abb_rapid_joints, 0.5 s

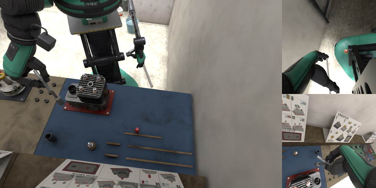R joints 136 42 -115 103 94 -101 116, 485 -209 1123, -8 14 -99, 42 -89 -16, 2, tips 15 36 125, 24 53 126, 6 53 126, -10 42 58, -22 41 52. L joints -49 5 0 124 1 -75 34, 74 212 636, -59 -27 -76, -63 -43 65, 96, tips 15 12 123, 21 -106 124, 4 -106 125, -13 -107 122, -28 -104 102. Torso joints 269. Base. Camera 811 -29 1522, -44 20 -87, 31 95 6
T_ROB_R: MoveAbsJ [136.0,41.9,-115.2,102.6,94.3,-101.3,116.1], vmax, fine, tool0;
T_ROB_R: g_MoveTo 1.6;
T_ROB_R: Set_thumb [15.0,36.1,124.7];
T_ROB_R: Set_index [24.0,52.9,125.6];
T_ROB_R: Set_middle [5.7,52.6,125.9];
T_ROB_R: Set_ring [-9.6,42.1,58.0];
T_ROB_R: Set_little [-21.7,41.3,52.4];
T_ROB_L: MoveAbsJ [-48.6,4.9,0.0,123.9,0.5,-75.3,34.1], vmax, fine, tool0;
T_ROB_L: g_MoveTo 96.0;
T_ROB_L: Set_thumb [15.1,12.0,123.1];
T_ROB_L: Set_index [21.1,-105.7,124.2];
T_ROB_L: Set_middle [4.0,-106.2,125.3];
T_ROB_L: Set_ring [-12.6,-106.9,121.5];
T_ROB_L: Set_little [-28.1,-104.4,102.2];
Set_torso [268.9];
Set_base [0.0,0.0,0.0];

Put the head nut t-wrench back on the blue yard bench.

T_ROB_R: MoveAbsJ [133.2,41.2,-120.0,88.8,94.1,-104.3,123.0], vmax, fine, tool0;
T_ROB_R: g_MoveTo 0.0;
T_ROB_R: Set_thumb [15.9,44.1,122.5];
T_ROB_R: Set_index [23.0,49.0,124.3];
T_ROB_R: Set_middle [5.5,48.2,123.9];
T_ROB_R: Set_ring [-9.7,42.2,58.0];
T_ROB_R: Set_little [-21.5,41.4,52.2];
T_ROB_L: MoveAbsJ [-48.6,4.9,0.0,123.8,0.5,-75.2,34.1], vmax, fine, tool0;
